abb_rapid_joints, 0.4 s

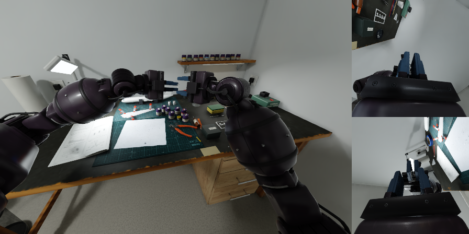R joints 101 9 -25 94 -125 53 91, 731 252 262, 21 97 -12, -24 -7 -97, 36. L joints 44 78 18 128 -121 36 129, 735 296 251, 85 -50 -19, 28 11 95, 9. Torso joints 32. Camera 367 48 387, 72 46 -52, 54 -84 0
T_ROB_R: MoveAbsJ [100.5,9.2,-24.9,94.0,-125.3,53.0,90.6], vmax, fine, tool0;
T_ROB_R: g_MoveTo 35.8;
T_ROB_L: MoveAbsJ [44.0,78.2,18.5,128.3,-120.8,36.5,128.5], vmax, fine, tool0;
T_ROB_L: g_MoveTo 8.8;
Set_torso [32.3];

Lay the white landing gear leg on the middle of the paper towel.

T_ROB_R: MoveAbsJ [100.1,9.7,-24.7,95.2,-125.3,53.5,91.1], vmax, fine, tool0;
T_ROB_L: MoveAbsJ [43.3,78.2,19.2,128.5,-120.5,36.4,128.2], vmax, fine, tool0;
T_ROB_L: g_MoveTo 7.5;
